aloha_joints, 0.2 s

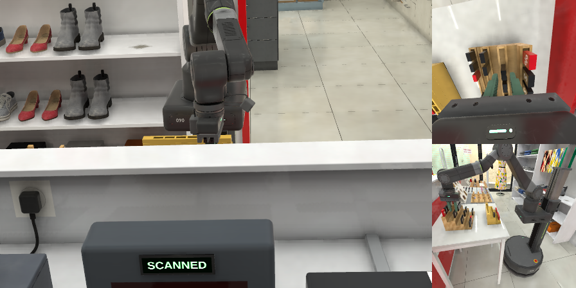R joints -14 59 48 0 73 -75, 731 95 142, 0 0 -100, 100 -3 0, 26. Torso joints 475. Base. Camera 2020 252 751, -91 -10 -40, -9 99 -5
[-0.236, 1.028, 0.840, 0.001, 1.269, -1.307, 0.24, 0.475, 0.000, 0.000, 0.000]

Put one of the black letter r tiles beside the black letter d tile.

[-0.237, 1.046, 0.853, 0.002, 1.237, -1.307, 0.24, 0.475, 0.000, 0.000, 0.000]
